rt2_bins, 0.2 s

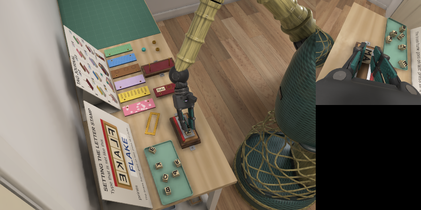R 602 162 83, -21 65 -73, 91 41 10, 23. Camera 600 847 1203, 11 -57 -81, -99 -10 -6

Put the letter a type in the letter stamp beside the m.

0 130 130 125 123 140 128 223
